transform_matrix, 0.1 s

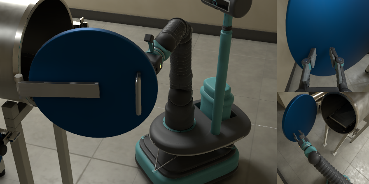R 557 496 1035, 80 60 -10, 60 -80 0, 36. Camera 1051 1503 1766, -37 -74 -56, -89 46 -1
matrix: 0.080 0.601 0.795 0.557 0.059 -0.799 0.598 0.496 0.995 -0.001 -0.099 1.035; gripper: 0.036

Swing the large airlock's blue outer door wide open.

matrix: 0.053 0.601 0.797 0.580 0.037 -0.799 0.600 0.543 0.998 -0.003 -0.065 1.034
